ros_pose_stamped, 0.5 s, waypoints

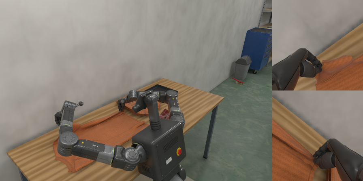R 652 -242 48, 14 0 -99, 99 2 14, 0, tips 15 40 124, 22 51 126, 4 50 125, -12 47 122, -28 49 110. L 691 257 133, 8 0 -100, -100 -1 -8, 0, tips 15 -40 125, 22 -52 126, 6 -52 126, -12 -48 122, -28 -49 109. Base. Camera -512 837 992, 61 -66 -43, -73 -68 2
right_pose: {position: {x: 0.6525, y: -0.2417, z: 0.0479}, orientation: {x: 0.700, y: 0.711, z: 0.049, w: 0.053}}
right_gripper: {position: 0.0000}
right_thumb: {thumb_x: 0.0149, thumb_y: 0.0396, thumb_z: 0.1242}
right_index: {index_x: 0.0217, index_y: 0.0514, index_z: 0.1260}
right_middle: {middle_x: 0.0037, middle_y: 0.0501, middle_z: 0.1247}
right_ring: {ring_x: -0.0124, ring_y: 0.0468, ring_z: 0.1216}
right_little: {little_x: -0.0281, little_y: 0.0490, little_z: 0.1097}
left_pose: {position: {x: 0.6914, y: 0.2573, z: 0.1329}, orientation: {x: -0.712, y: 0.701, z: -0.027, w: 0.028}}
left_gripper: {position: 0.0000}
left_thumb: {thumb_x: 0.0152, thumb_y: -0.0403, thumb_z: 0.1249}
left_index: {index_x: 0.0223, index_y: -0.0516, index_z: 0.1260}
left_middle: {middle_x: 0.0065, middle_y: -0.0516, middle_z: 0.1256}
left_ring: {ring_x: -0.0124, ring_y: -0.0475, ring_z: 0.1220}
left_little: {little_x: -0.0280, little_y: -0.0487, little_z: 0.1091}
base: {forward: 0.0000, left: 0.0000, turn_left: 0.000}

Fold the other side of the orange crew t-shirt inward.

right_pose: {position: {x: 0.6321, y: -0.2417, z: 0.0576}, orientation: {x: 0.695, y: 0.706, z: 0.093, w: 0.094}}
right_thumb: {thumb_x: 0.0209, thumb_y: 0.0781, thumb_z: 0.1022}
right_index: {index_x: 0.0183, index_y: 0.0269, index_z: 0.1138}
right_middle: {middle_x: 0.0051, middle_y: 0.0408, middle_z: 0.1189}
right_ring: {ring_x: -0.0123, ring_y: 0.0474, ring_z: 0.1215}
right_little: {little_x: -0.0280, little_y: 0.0490, little_z: 0.1097}
left_pose: {position: {x: 0.6292, y: 0.2565, z: 0.1614}, orientation: {x: -0.711, y: 0.700, z: -0.044, w: 0.046}}
left_thumb: {thumb_x: 0.0205, thumb_y: -0.0808, thumb_z: 0.1014}
left_index: {index_x: 0.0182, index_y: -0.0281, index_z: 0.1141}
left_middle: {middle_x: 0.0050, middle_y: -0.0401, middle_z: 0.1188}
left_ring: {ring_x: -0.0125, ring_y: -0.0474, ring_z: 0.1220}
left_little: {little_x: -0.0279, little_y: -0.0486, little_z: 0.1091}
base: {forward: 0.0001, left: 0.0000, turn_left: 0.000}
